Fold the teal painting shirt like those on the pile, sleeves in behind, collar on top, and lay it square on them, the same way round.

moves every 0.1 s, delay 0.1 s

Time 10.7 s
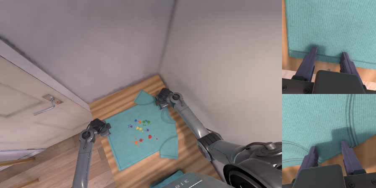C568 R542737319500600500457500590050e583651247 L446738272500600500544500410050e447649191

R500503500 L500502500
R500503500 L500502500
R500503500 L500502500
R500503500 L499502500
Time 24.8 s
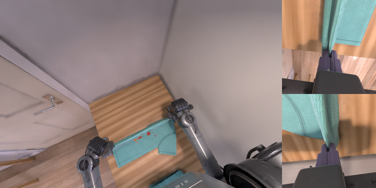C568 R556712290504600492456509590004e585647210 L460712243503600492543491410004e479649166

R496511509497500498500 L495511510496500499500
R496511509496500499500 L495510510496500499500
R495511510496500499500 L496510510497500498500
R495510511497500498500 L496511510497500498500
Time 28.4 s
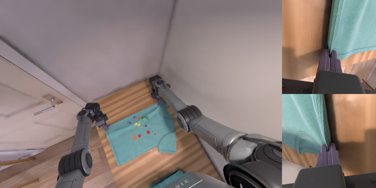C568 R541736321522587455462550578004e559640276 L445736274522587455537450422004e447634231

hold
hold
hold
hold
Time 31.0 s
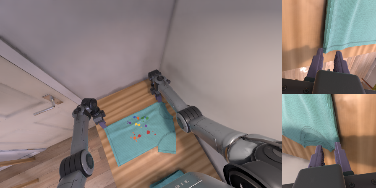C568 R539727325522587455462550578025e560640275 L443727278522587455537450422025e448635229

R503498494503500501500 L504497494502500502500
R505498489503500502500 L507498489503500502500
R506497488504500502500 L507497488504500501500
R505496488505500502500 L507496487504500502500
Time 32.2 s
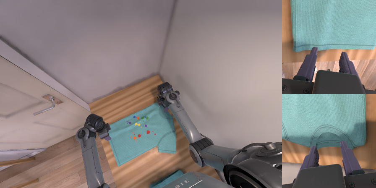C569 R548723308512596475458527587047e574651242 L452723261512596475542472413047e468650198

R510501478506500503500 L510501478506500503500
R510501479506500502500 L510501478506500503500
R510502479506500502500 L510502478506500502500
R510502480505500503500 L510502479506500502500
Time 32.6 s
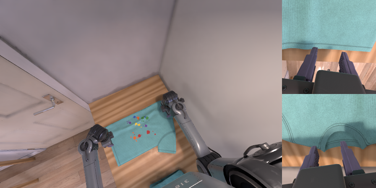C569 R552724299508598485457517589047e579651227 L457724251507598484543482411047e470651182

R509502480505500503500 L510502479505500503500
R509502481505500502500 L508502481505500503500
R509502482505500502500 L508502483505500502500
R507503484504500502500 L508503484505500501500
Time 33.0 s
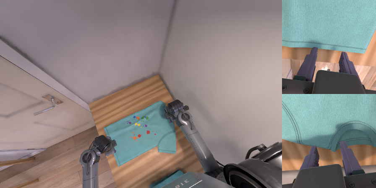C569 R556725291504600492457509590047e584648214 L461725243502600492543492410047e464650166

R507505486504500502500 L507505485504500501500
R506507488503500502500e502494482 L506508487503500501500
R505509489503500501500e501495485 L506509489503500501500
R504510491502500501500e502495489 L504509490502500501500
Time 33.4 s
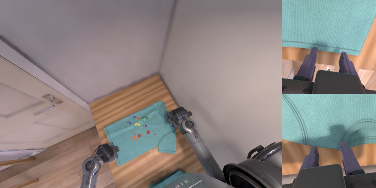C569 R559727284501600498457503590047e587645205 L464727236500600497543497410047e453647157

R504508492502500501500 L503508492502500501500
R503505496 L503505496
hold
hold
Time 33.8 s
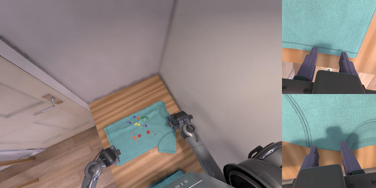C569 R560730282500600500456500590047e588644201 L465730233499600500543500410047e444645154

hold
R500504500 L500505500
R500509500 L500510500
R501513500 L499513501
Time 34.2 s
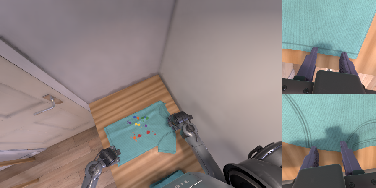C569 R560731282500600500456500590047e588644202 L465731234499600500543500410047e444645155

R501514499 L500514500500500499500
R501513499 L500514500
R500510499 L500511500
R500506500 L500506500
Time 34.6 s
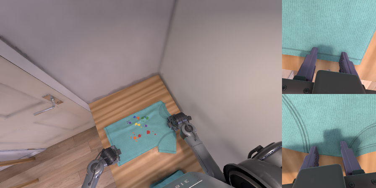C569 R561737281500600500456500590047e588644203 L465737234500600500543500410047e442645157

hold
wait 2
L500501500
R500502499 L500502500
R500503499 L500502500
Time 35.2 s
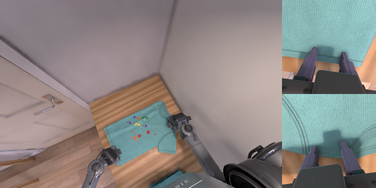C568 R561738282500600500456500590047e588645204 L465738234500600500543500410047e441645158

R500503500 L500503500
R500502501 L500503500
R500502501 L500503500
R501502500 L500503500
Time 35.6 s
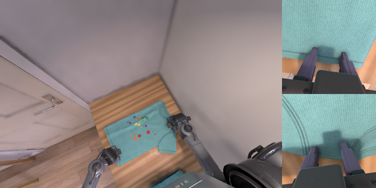C568 R561739281500600500456500590047e588645204 L465739234500600500543500410047e441645158

R500502500
R500503500
L500502500
R501502500
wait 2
R500502501500500500497 L500502501500499500497
L499502501
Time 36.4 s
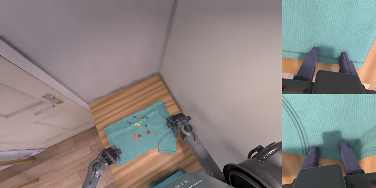C569 R561740281500600500456500590047e588645204 L465739234500600500543500410047e441645158

R499502502 L499502502
R499503502500500500497 L499502502500500500497
R499502502 L499502502
R499502502500500500497 L499502502500500499497
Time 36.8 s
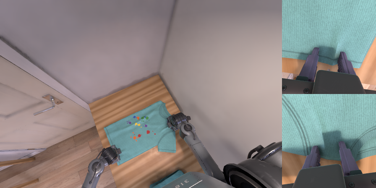C569 R561740282500600500456500590041e588645205 L465739235500600500544500410041e441645159

hold
R499502502500500500497 L499502501500500500497
R499503502 L499502502
R499502502500500500497 L499502502500500500497
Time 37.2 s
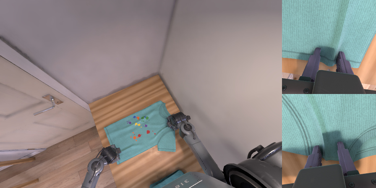C568 R560740283500600500456500590035e587645206 L465739235500600500544500410035e442646159

R499502502 L499502502
R499503502500500500497 L499502502500500500497
R499502502 L499503502
R499502502500500499497 L499503502500500500497
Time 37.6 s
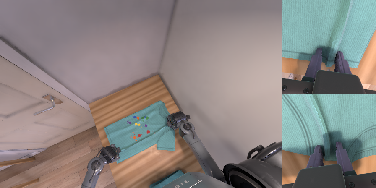C569 R560740284500600500457500590029e587646206 L464739236500600500544500410029e442646160

R499503502 L499502502
R499502502500500500497 L499502502500500500497
R499502502 L498503502
R499502502500500500497 L498502502500500500497
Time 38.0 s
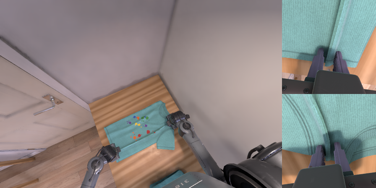C568 R559740284500600500456500590023e587646207 L464739237500600500544500410023e442646161

R499503502
R499502502500500500497 L499503502500500500497
R499502502 L498503502
R499503502500500500497 L498502502500500500497
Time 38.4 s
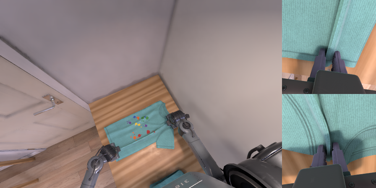C569 R559740285500600500456500590017e587646208 L464739238500600500544500410017e442646161

R498503503 L498502502
R499502502500500500497 L499503501500500500497
R499502502 L499503502
R500503501500500500497 L499502500500500500497
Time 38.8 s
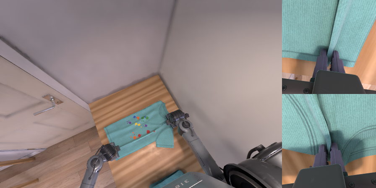C569 R559739286500600500456500590011e587647209 L463739239500600500544500410011e442646162

hold
R500503499500500500497 L500503499500500500497
hold
hold
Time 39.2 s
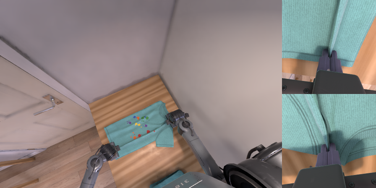C568 R558740287500600500456500590004e586647209 L463739239500600500544500410005e442646162

R500500500 L499500499
R500497500 L499496500
R499493501500500500490 L498493501500500500490
R499491502 L498491501
R499490503 L498490502
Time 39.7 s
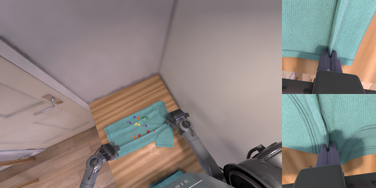C568 R558738287500600500456500590004e587647209 L463738239500600500544500410004e443646161

R499489503 L499489503
R499488504 L499489504
R499488504 L498488504
R498487505 L497487504
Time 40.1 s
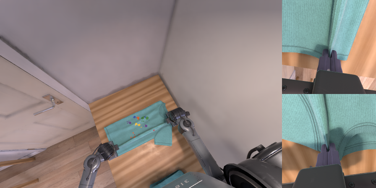C568 R558733288500600500456500590004e586647208 L462733240500600500544500410004e445647160

R497487505 L497486504
R497486506 L497486505
R497485506 L497486506
R497485507 L497485508
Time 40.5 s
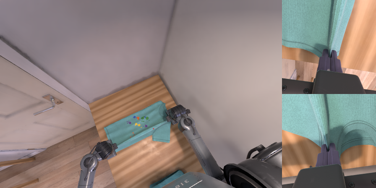C568 R557727290500600500456500590004e586647208 L461727242500600500544500410004e450648160

R497485508 L496485508
R496485508 L496485509500500500500
R496485509 L496485509
R496485510 L496485510
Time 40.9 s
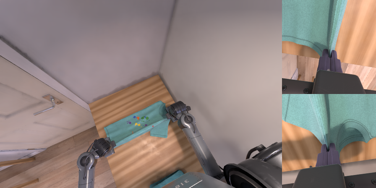C568 R555720293500600500456500590004e584647210 L459720246500600500544500410004e459649162

R496485510 L495485510
R495485511 L494485510
R494486512 L494486511
R494486513 L494486513
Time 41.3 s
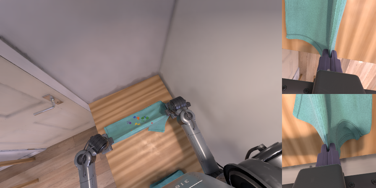C568 R553714298500600500456500590004e582648213 L457714250500600500544500410004e469650168

R494486513 L494486513
R494487513 L494487513
R494488513 L493488513
R494489513 L493489514
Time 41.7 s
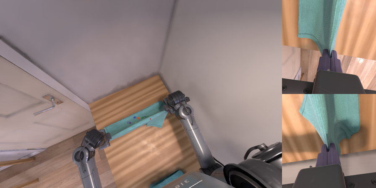C568 R550707303500600500456500590004e580650218 L454708255500600500544500410004e476651175

R494490514501501500500 L494490513
R494491513 L494490513
R494491513 L493491513501500500500
R493491513501500501500 L493491513
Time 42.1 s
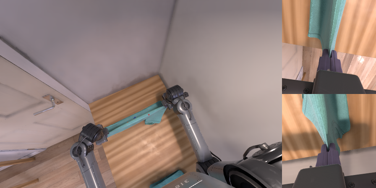C568 R548703309500600501457499590004e578651223 L452703261500600500544500410004e479650183

R493492513 L493492513501500501500
R494494512 L494494513
R495495512501500500500 L494495512
R495496512 L495495511501500500500
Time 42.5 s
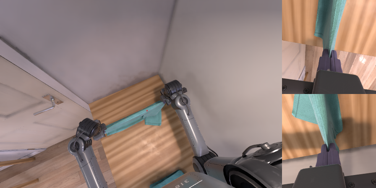C569 R545700315499600501457498590004e575651229 L449700267500600501544501410004e478650188

R495496511501500500500 L495496511502500501500
R495497510501500501500 L495497511
R495498510501500501500 L495498509
R496498509 L496498508501500500500
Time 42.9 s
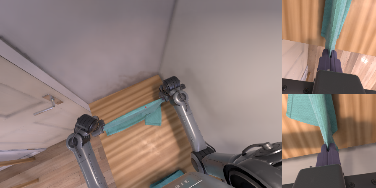C568 R543698320499600503457497590004e574652233 L446698272499600503544503410004e476650192

R497498508501500500500 L496498508
R497499507 L496499507501500501500
R497499506501500500500 L497500506
R498499504 L498500504
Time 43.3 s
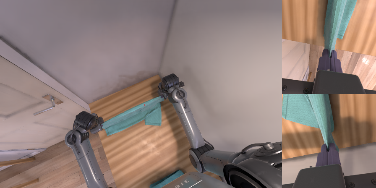C568 R541697323498600504457496590004e573652236 L445697275498600504544505410004e474650194

hold
hold
hold
hold
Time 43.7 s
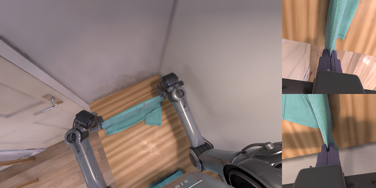C568 R540697324498600504457495590004e572652237 L444697276498600504544505410004e473650195

hold
hold
hold
hold
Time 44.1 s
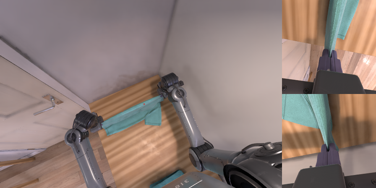C568 R540697324498600504457495590004e572652237 L444697276498600504544505410004e473650195

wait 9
R500502499501500501500 L500502499501500500500
R500505499 L501504498
R501506498 L501506497
R501506499501500500500 L502506499501500501500
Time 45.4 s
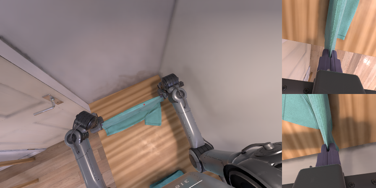C568 R540698324497600505457494590004e572652236 L444698276498600505544506410004e472650194

R501507498502500501500 L502506499502500501500
R501508497 L501507497
R502508496501500501500 L501508496502500500500
R502507497502500501500 L502508497502500501500
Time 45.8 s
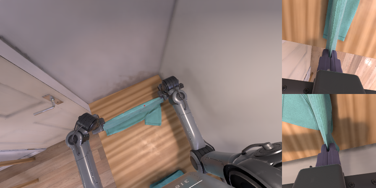C568 R541701323496600507457492590004e573652234 L445701275497600507543507410004e469651191

R502507496502500501500 L502508496502500501500
R502508496502500501500 L502508495502500501500
R503508495502500501500 L502507495502500501500
R503508494503500501500 L503508494502500501500
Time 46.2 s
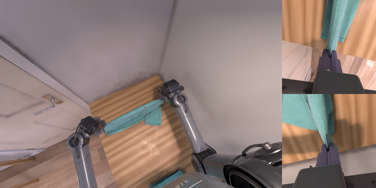C568 R542705321495599509457489590004e575652231 L446705273495599510543511411004e463652185

R503508493503500501500 L504508493503501501500
R504508492502500501500 L504508492
R504508492502500501500 L503508492502500501500
R504508492503500501500 L504508492503500501500
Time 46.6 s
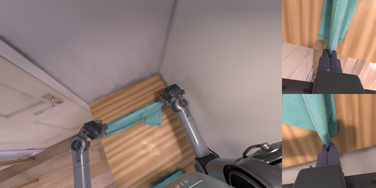C569 R543708318493599513457486589004e577651226 L447708270494599513543514411004e457651179

R504508491503500501500 L504508491503500501500
R504508491503500502500 L504509491503500501500
R504509491503500502500e500497485 L504509492503500501500e472493488
R504509491503500501500e501497485 L504508491503500501500e472492490
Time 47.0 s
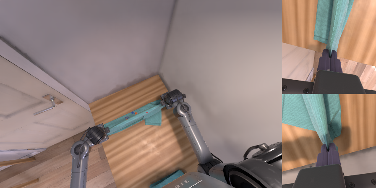C569 R545712314492598517457481588004e579650220 L449712267492598517543518411004e447649172

R504509491503500501500e504497487 L504508491503500501500
R505508491503500501500 L505509491503500501500
R505509491503500501500 L504509490503500501500
R504509491503500502500 L504509490503500502500
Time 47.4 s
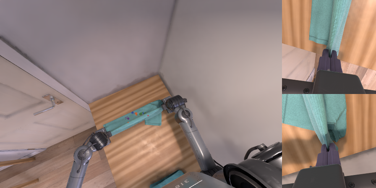C569 R547716310490597521458477588004e581649214 L451716263490597521543523412004e435645168

R504509491504500502500 L504509491504500502500
R504509491504500502500 L504509492504500501500
R504509491503500502500 L505509491503501501500
R504509491503500502500 L504508492503501502500
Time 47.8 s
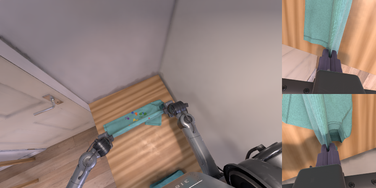C568 R549720306487596526458471586004e583647208 L453720258488596525542528414004e425641166

R505509492504500501500 L504508492504500502500
R505508491504500501500 L504509491504500501500
R505508491503500502500e500495488 L504509490503500501500
R504508491503500502500e498495489 L504508491503500502500
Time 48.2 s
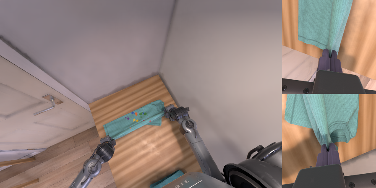C568 R551724303485594530459466585004e585645203 L455724255486594530541533415004e419637166

R504508492503500501500 L503508492504500502500
R504508491503500501500 L504508492504500502500
R504508491504500502500 L504507492504500502500
R504507492504500502500 L504507492504500502500
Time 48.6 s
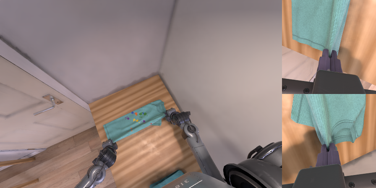C568 R553727299483592534459462583004e585643199 L457727251484592535540538417004e417636168

R503507492504500502500 L504507492503500502500
R503507493504500502500 L503507493503500502500
R504507493503500502500 L503507493504500501500
R504506493503500502500 L504506492504500501500
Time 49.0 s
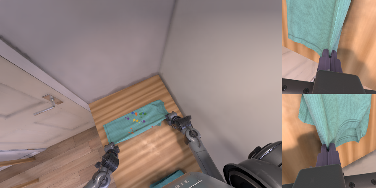C568 R554730295480590540461456581004e586641195 L458730248481590539539543419004e417636169

R504505493504500501500 L504505492503500502500
R503505493504500501500 L504505493503500502500
R503505493503500502500 L503505494503500502500
R503504494503500502500 L502504493503500502500
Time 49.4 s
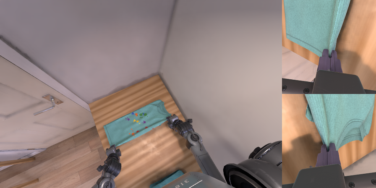C569 R556733292479587544462451578004e588639193 L460733244480588544538548421004e418637169

R503503494503500501500 L503503494504500502500
R503503494503500501500 L503503494
R503503494503500502500 L502503494503500501500
R503502495 L502502495503500501500
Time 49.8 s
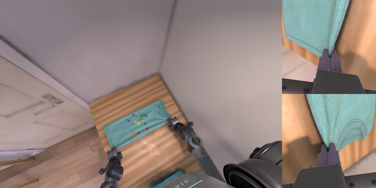C568 R557735289477585547463447576004e589638191 L461734242477585548537553423004e421638168

R502502495502501501500 L502502495503500501500
R502502496503501501500e497498495 L502502496502500502500
R502502496502500501500e498498496 L502501496502500502500
R502501497502500501500 L502501497
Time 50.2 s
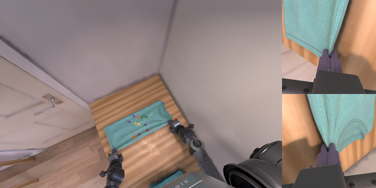C568 R558736287475583551464444575004e589637189 L462735239476583551536556425004e422639167

R501500498 L501501498501500500500
hold
hold
hold
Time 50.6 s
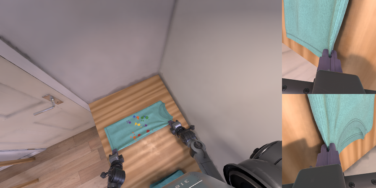C568 R559736286475582552465442574004e589636188 L463736238475582552535558426004e423640167

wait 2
R501500499 L501500498
R501500497 L502500497
R502501496 L502500496
R502501497 L501500497
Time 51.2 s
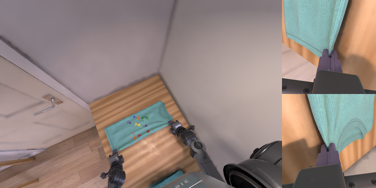C568 R559736286475582552465442574004e589636187 L463736238476582552535557426004e424640167

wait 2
L500500500
hold
R500500500500500500521 L500500500500500500521
hold
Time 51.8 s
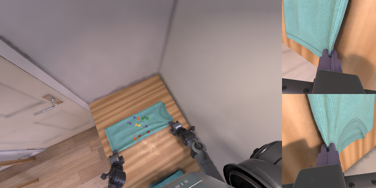C568 R559736285474582552465442574004e589635187 L464736237476582552535557426004e424640166

hold
hold
hold
hold
